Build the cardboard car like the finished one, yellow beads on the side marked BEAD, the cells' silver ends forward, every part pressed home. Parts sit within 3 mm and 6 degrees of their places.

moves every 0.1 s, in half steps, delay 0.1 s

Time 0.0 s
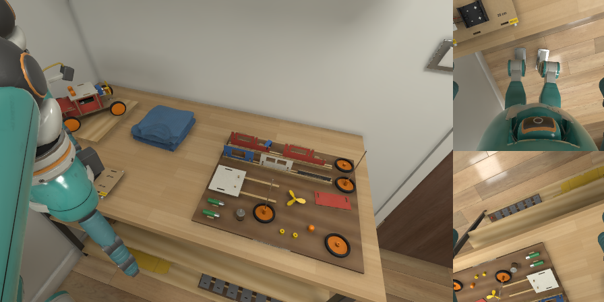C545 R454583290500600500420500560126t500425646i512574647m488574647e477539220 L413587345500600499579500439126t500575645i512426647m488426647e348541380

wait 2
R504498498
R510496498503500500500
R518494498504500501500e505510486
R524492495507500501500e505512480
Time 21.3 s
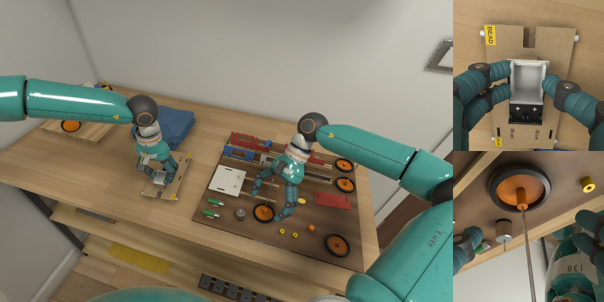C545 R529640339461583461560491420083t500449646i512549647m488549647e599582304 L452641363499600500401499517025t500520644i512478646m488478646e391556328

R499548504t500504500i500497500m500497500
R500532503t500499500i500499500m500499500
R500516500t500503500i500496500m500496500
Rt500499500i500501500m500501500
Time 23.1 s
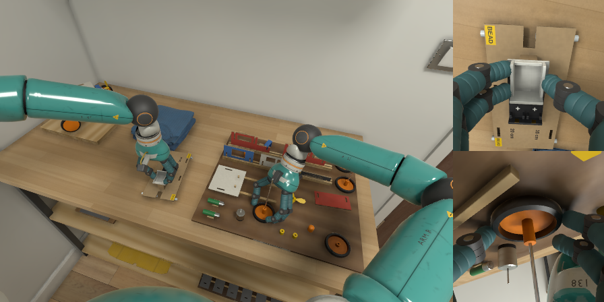C545 R528650340461583461561492421055t500461645i512537646m488528645e598586306 L452641363499600500401499517025t500520644i512478646m488478646e391556328

Rt500509500i500489499m500500501
Rt500506500i500490499m500503501
R500496500t500503500i500492499m500505501 L500494500
R496476502t500501500i500494500m500506501 L497464500500500497500
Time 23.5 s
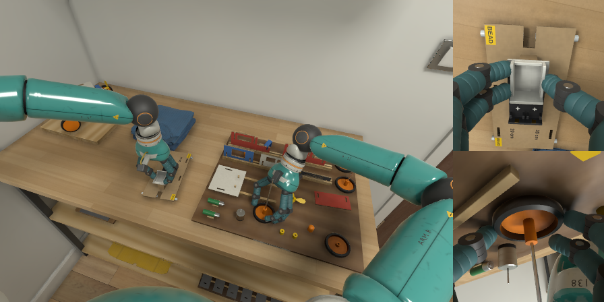C545 R528650340461583461561492421054t500462645i512538647m488527646e598586306 L452641363499600500401499517025t500520644i512478646m488478646e391556328

R489452509500504500500t500501500i500495500m500505501 L493430502498500490500
R471448522500512500500i500494499 L483426501496502480500
R452456540500522500500t500505500i500491499m500499500 L475442501493502469500
R430466558500528500500t500509499i500488498m500495499 L469456501490502461500
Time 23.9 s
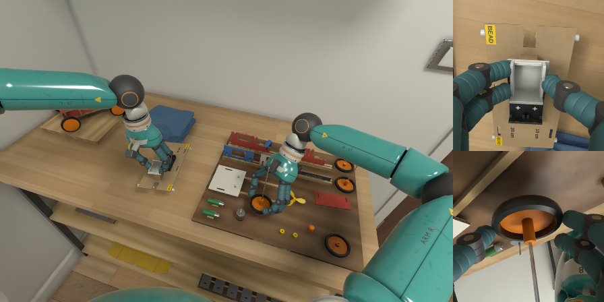C545 R524641343459584464555491417058t500460646i512538647m488532647e597583307 L450628363510600498402510517025t500520644i512478646m488478646e385553324

R418474571500534500500t500513498i500486498m500493498e454488550 L466462501490502458500
R412484574500538500500t500511498i500487498m500495499e447490552 L465464503488502457500
R411492576500538500500t500508499i500490499m500499500 L463464501490504455500e438528461
R411498576500538500500t500505499i500491499m500503500 L463462501490504455500e445526462
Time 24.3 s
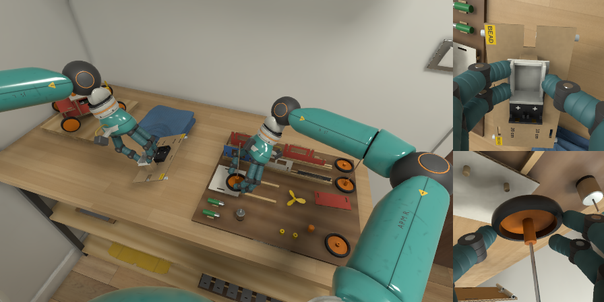C545 R506636359451584475532491406053t500462646i512538647m488526645e587582317 L443619363540591489411542516025t500520644i512478646m488478646e368560317

R411502576501538501500t500503499i500492499 L465462503490502455500
R415524571501538499500t500503500i500493500m500504501 L465468503488502454500
R416538570501536499500t500503500i500494499m500503501 L466466501488504454500
R420552568501534501500t500505500i500491499m500501501 L466466501490504455500
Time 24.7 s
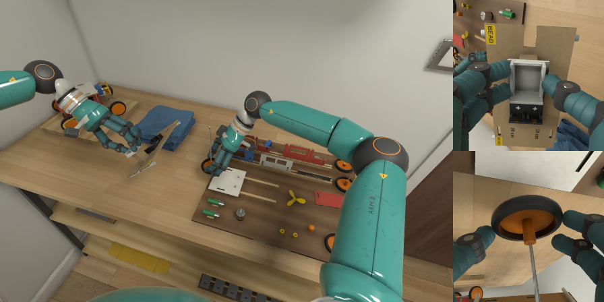C545 R487639375447584489505490401056t500460645i512538647m488530646e573582328 L436611363568571482430571513025t500520644i512478646m488478646e358566310

R430560561501530501500t500507499i500490498m500498499 L466464501490502455500
R459542536503518500500t500509499i500489499 L466464501488502454500
R486516512i500490499 L466466501490504452500
R501502501501502501500t500507499i500491499 L466466501491504454500
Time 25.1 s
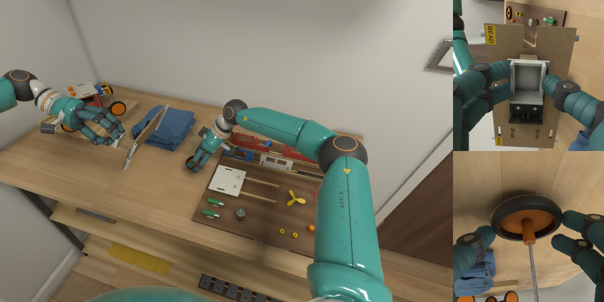C545 R474648385445584499488491401055t500461646i512537647m488528645e560588334 L429603364588542476459591508025t500520644i512478646m488478646e353572307

Rt500506500i500492499m500501501 L469466501490502455500
Rt500504500i500493499m500502501 L469466501488502454500
L469470501490504458500
Rt500504499 L480482501495502473500
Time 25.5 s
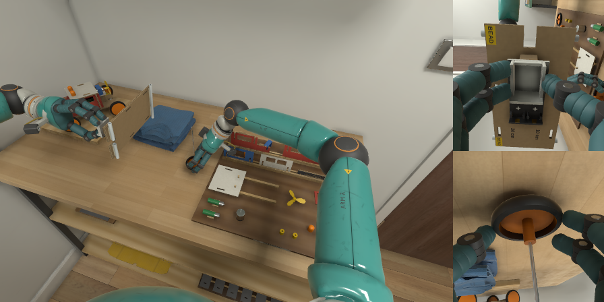C545 R474648385445583499488491401056t500461646i512538647m488530646e560588334 L422594364596508473492600501025t500520644i512478646m488478646e352578306

L494494500
Rt500505499i500491499 L501498499499500499500
Rt500507500m500499500
R500502500i500490499
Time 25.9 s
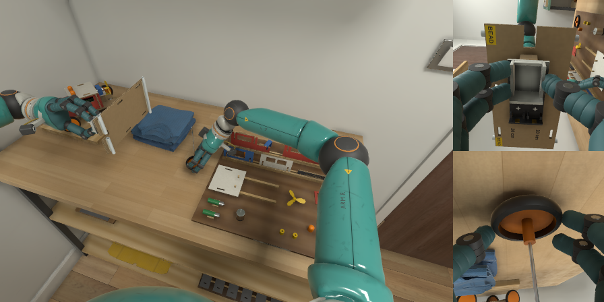C545 R474648385445583499488491401056t500461645i512537647m488530646e560588334 L420593364596500473500600500025t500520644i512478646m488478646e351580307

R500514500
R501524501t500505499i500494499
R501518501t500501500i500498500 Lt500477490i500521492m500521492
Rt500499500i500501500m500501500
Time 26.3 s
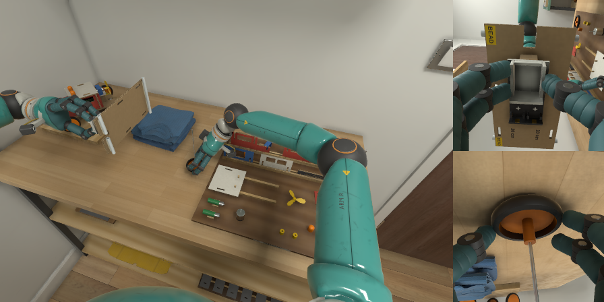C545 R475651385445583499488491401056t500461646i512538647m488529646e560589334 L420593364596500473500600499025t500520644i512478646m488478646e351580307

R500500500t500498500i500502500m500503500
Rt500496500i500503500m500505500
Rt500495500i500504500m500505500
Rt500488500i500509500m500516501
Rt500488499i500507499m500515500
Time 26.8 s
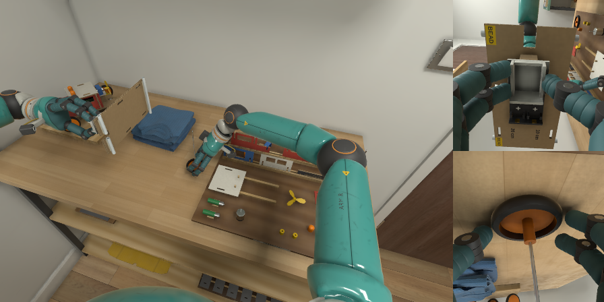C545 R474652385445583499488491401063t500457646i512541647m488533646e560590334 L420593364596500473499600499025t500520644i512478646m488479646e351580307

Rt500490499m500511500
Rt500494499
Rt500502500
Rt500505500
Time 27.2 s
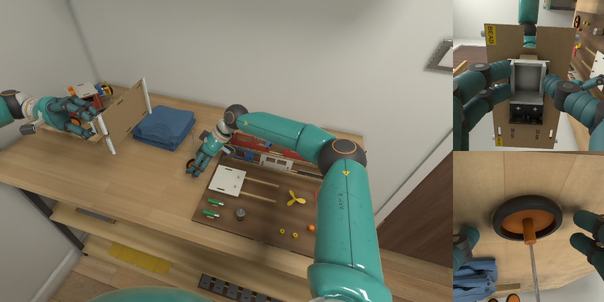C545 R475652386445583499488491401086t500445645i512548646m488547647e560590334 L420593364596500473499600499025t500520644i512478646m488479646e351580307

Rt500506501
hold
hold
R517468499t500501500i500501501m500501500
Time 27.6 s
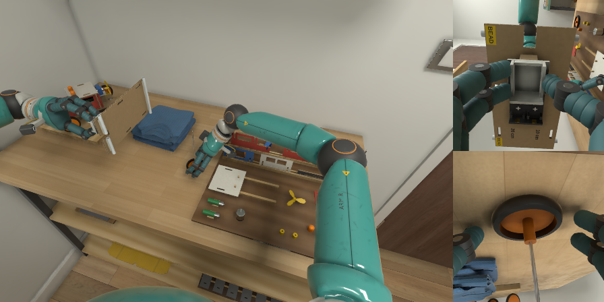C545 R475652386445583500488491401081t500450646i512548646m488547647e560590334 L420593364596500473499600499025t500520644i512478646m488479646e351580307

R531432499t500499500i500502501m500502500
R528402499
R523396496m500502500
R539398493500498500500
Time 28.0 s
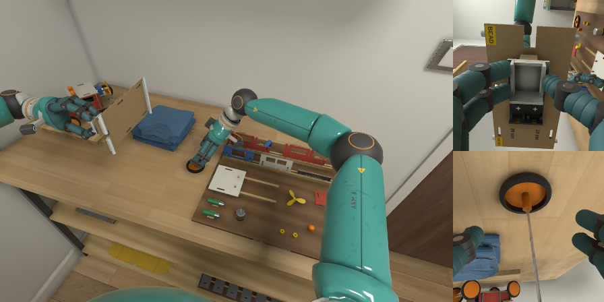C545 R480636385445583500488492401083t500450646i512550647m488549647e564583332 L420593364596500473499600499025t500520644i512478646m488479646e351580307

R568412489500496500500
R596442485499494501500
R614472483499492501500
R624494481500492500500
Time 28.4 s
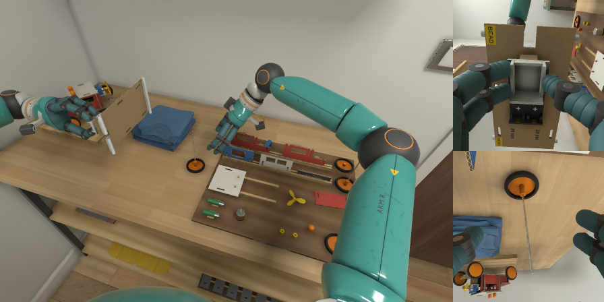C545 R496620383445583498491491401084t500449646i512550647m488550647e573576326 L420593364596500473500600499025t500520644i512478646m488479646e351580307

R624500481500492500500
R624500481499492499500
R624500481499492499500e549498453
R624500478500492500500e545496454
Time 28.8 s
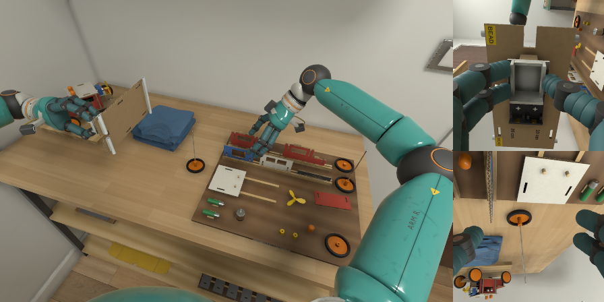C545 R523620379445583495496492400084t500449646i512550647m488550647e588577316 L420593364596500473499600499025t500520644i512478646m488479646e351580307

R624502478500490500500e539500455
R622502477500492500500
R622502474499492499500
R622500471499492499500
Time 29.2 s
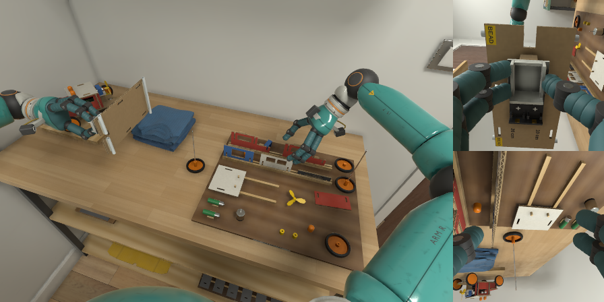C545 R550620374445583492502492400084t500449646i512550647m488550647e597577306 L420593364596500473499600499025t500520644i512478646m488479646e351580307

R622500471499492499500
R621502473500492500500
R619508474501492499500
R614528480501492499500
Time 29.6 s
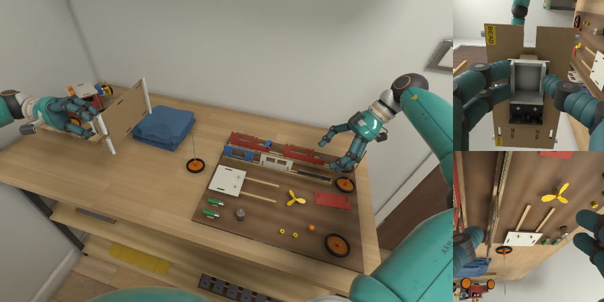C545 R577620368446583489508492401084t500449646i512550647m488550647e601578301 L420593364596500473499600499025t500520644i512478646m488479646e351580307

R600552489499494499500
R568586506499496499500
R536602517
R513572515
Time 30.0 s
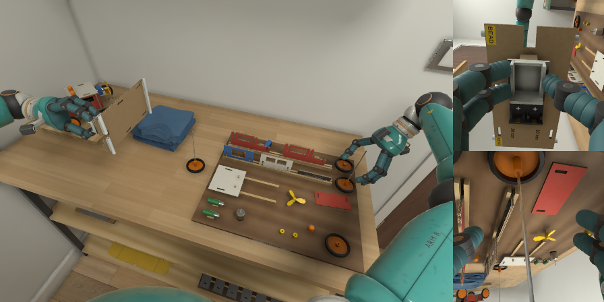C545 R596634367446583486512492401084t500449646i512550647m488550647e599584305 L420593364596500473499600499025t500520644i512478646m488479646e351580307

R503524506
hold
hold
R501530499t500503500i500497500m500497500
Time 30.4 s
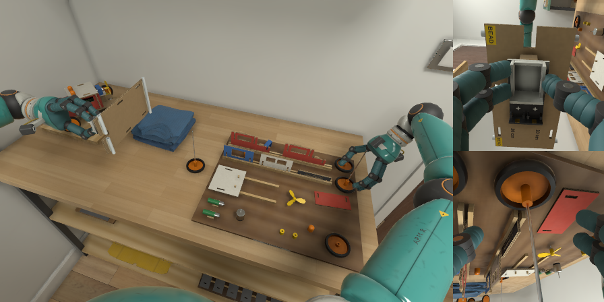C545 R597640368447583486512492401084t500449646i512550647m488550647e597588308 L420593364596500473499600499025t500520644i512478646m488479646e351580307

R503556497499500499500i500499500m500498500
R503552497t500508500i500496500m500495500
R500532500t500500499i500500499m500499500
R500514500t500504500i500496500m500496500e499498499
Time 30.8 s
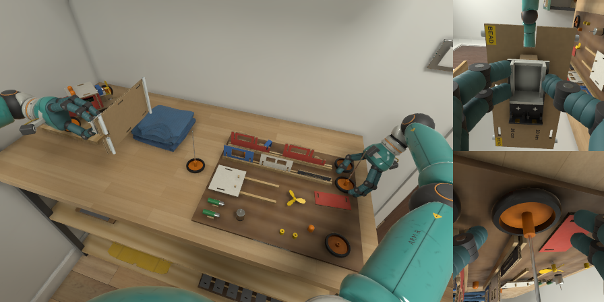C545 R597649368447584486512491401076t500454646i512548647m488547647e597592308 L420593364596500473499600499025t500520644i512478646m488479646e351580307

Rt500498500i500499500m500500499
R500502500t500502500i500496500m500496500
Ri500496500m500496500
Rt500504500i500490500m500495500
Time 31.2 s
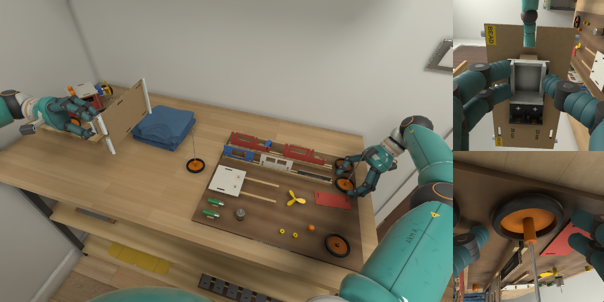C545 R597650368447584486512491401073t500455645i512545647m488544646e597592308 L420593364596500473499600499025t500520644i512478646m488479646e351580307

Rt500505500i500495500m500495500
Ri500495500m500495500
Rt500505500i500496500m500495500
Rt500505500i500497500
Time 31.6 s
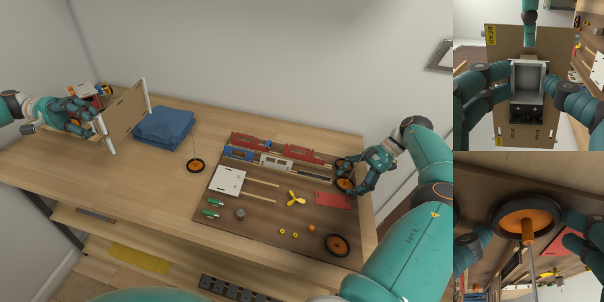C545 R597650368447584486512491401063t500458645i512538647m488538646e597592308 L420593364596500473499600499025t500520644i512478646m488479646e351580307

Rt500501500i500499500m500499500
Rt500506500i500496500m500497500
Rt500511499i500491499m500493499
Rt500514498i500489498m500491499
hold
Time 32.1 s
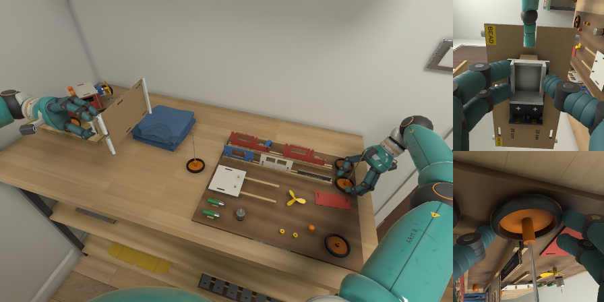C545 R597650368447584486512491401057t500461646i512538647m488532646e597592308 L420593364596500473499600499025t500520644i512478646m488479646e351580307

Rt500513498i500485498m500494499
Rt500509499i500488499m500498500
Rt500506499i500490499m500501500
Rt500504500i500491499m500504501
R500496500t500503500i500492499m500505501
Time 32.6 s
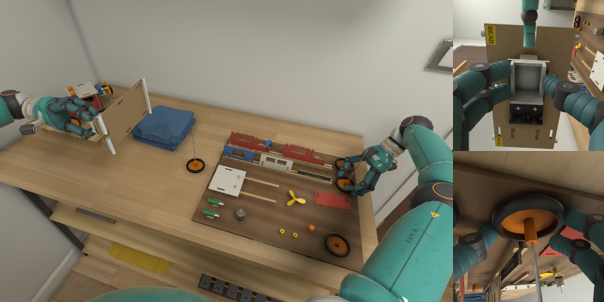C545 R597650368447584486512491401053t500463645i512539647m488527645e597592308 L420593364596500473499600499025t500520644i512478646m488479646e351580307

R499472499t500502500i500493499
R497446497
R491430492t500504499i500491499 Lt500478491m500521491
R478426485t500508499i500489499m500498500
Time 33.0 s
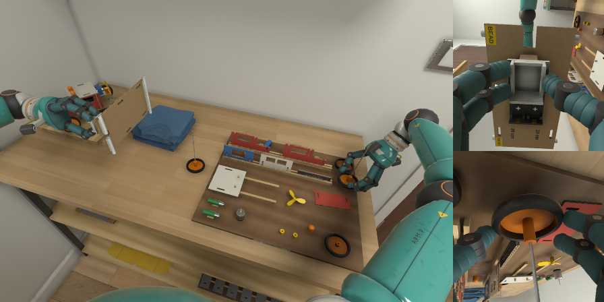C545 R596642367447584486512491401057t500461646i512538647m488531646e598589307 L420593364596500473499600499025t500520644i512478646m488479646e351580307

R448440482500502500500t500510499i500488499m500496500
R417458480500504500500m500496499
R396476480500506500500t500508499i500490499m500499499
R383488482500506503500t500505499i500491499m500502500
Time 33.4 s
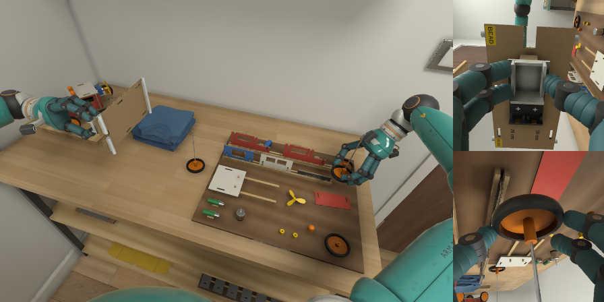C545 R583631363448584487510491401054t500462645i512538647m488528646e603581298 L420593364596500473499600499025t500521645i512479646m488479646e351580307

R376498483500506503500t500503499i500492499m500503500
R376500483500506500500t500503500i500493500m500503501e502486489
R376500483500506500500i500493499e499490499
R376500483500506503500t500507500i500490499m500499500e493492510
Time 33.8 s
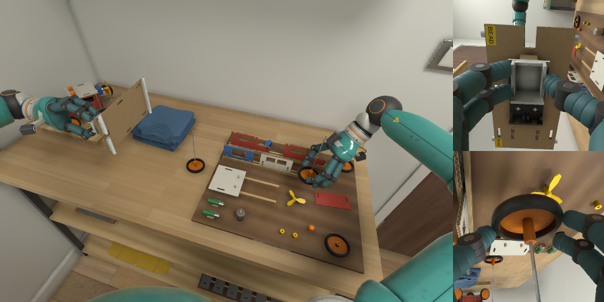C545 R557630359447584490505491401056t500461645i512538647m488530646e606578292 L420593364596500472499600499025t500521645i512479646m488479646e351580307

R376502483499506501500t500509499i500489499m500497500
R376500483499508501500t500508499
R376500481501508501500t500506499i500492499m500500499
R378500479501506501500t500504499m500502500
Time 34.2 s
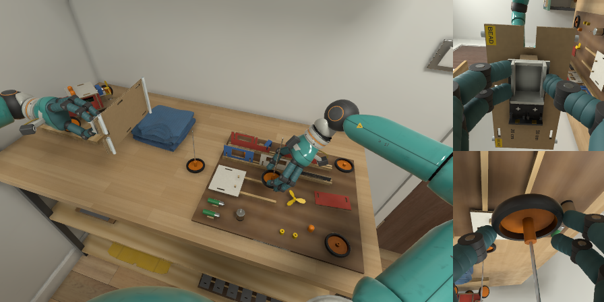C545 R530630355446584492500491400055t500462646i512538647m488528646e603577296 L420593364596500473499600499025t500521645i512479646m488479646e351580307

R378498479500506500500i500493499m500503500
R378500479499506501500t500503499e460496555
R378500479499506501500t500505500i500492499e451492558
R378500479500508500500t500508500i500490499m500498500e439488563
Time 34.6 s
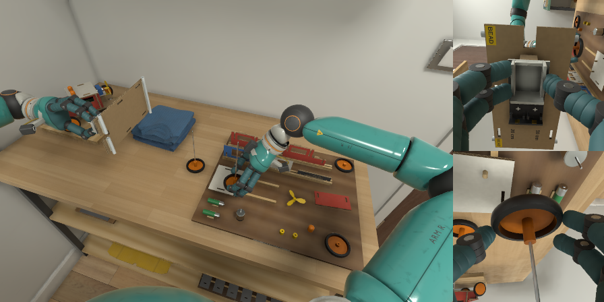C545 R503630350446584495496491400057t500461645i512538647m488531646e596577307 L420592364596500473499600500025t500521645i512479646m488479646e351580307

R378500479500508500500t500511499i500488499m500496500
R379500478501506501500i500488498
R383516479500506500500t500507499i500490499m500499500
R389534482500506500500t500505499i500491499m500502500
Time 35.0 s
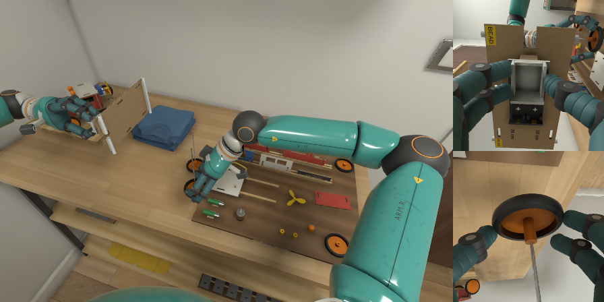C545 R477630345446584497491491401054t500462646i512538647m488528646e581575321 L420593364596500472499600499025t500521645i512479646m488479646e351580307

R420566486501506501500t500504499i500492499m500503500e431518542
R461598492t500503499i500493499m500503500e463538525
R491582497t500503500i500494499m500503500e485538513 Le501496501
R500538500t500504500i500492499m500501500e496516504
